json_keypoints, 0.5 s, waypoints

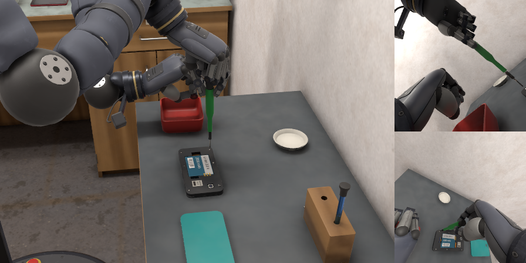R 470 -37 1026, 3 -5 -100, 99 -11 3, 1, tips 16 37 124, 15 62 125, 7 45 63, -10 43 56, -22 42 51. L 465 78 961, 83 26 -49, -51 2 -86, 0, tips 21 -44 81, 17 -48 124, 6 -44 74, -10 -40 66, -23 -38 60. Base. Camera 509 -868 1489, -6 83 -56, 100 7 -1
{"right": {"points": [466.1, -31.2, 1146.0, 459.1, -36.1, 1025.9, 480.1, -38.5, 1026.6], "thumb": [15.7, 36.9, 124.4], "index": [15.4, 61.5, 125.0], "middle": [6.7, 44.7, 63.1], "ring": [-9.8, 43.1, 56.1], "little": [-21.8, 41.5, 50.9]}, "left": {"points": [364.7, 47.3, 1020.0, 459.4, 78.2, 952.4, 469.7, 77.8, 969.6], "thumb": [21.1, -44.0, 80.6], "index": [17.2, -47.9, 124.4], "middle": [6.1, -43.7, 74.1], "ring": [-10.2, -40.4, 66.4], "little": [-22.6, -38.3, 60.1]}, "base": [0.0, 0.0, 0.000]}

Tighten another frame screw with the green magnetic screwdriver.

{"right": {"points": [465.6, -40.6, 1145.1, 464.7, -48.6, 1025.0, 477.3, -33.0, 1025.5], "thumb": [18.0, 54.3, 118.2], "index": [18.3, 42.9, 118.1], "middle": [6.7, 44.8, 63.1], "ring": [-10.0, 42.4, 55.7], "little": [-21.2, 40.8, 51.5]}, "left": {"points": [364.7, 46.5, 1019.8, 459.5, 77.5, 952.2, 469.7, 77.1, 969.4], "thumb": [21.1, -43.9, 80.6], "index": [16.8, -47.8, 125.0], "middle": [5.9, -43.9, 74.8], "ring": [-9.9, -40.3, 66.1], "little": [-22.6, -38.4, 60.0]}, "base": [0.2, -0.1, 0.000]}
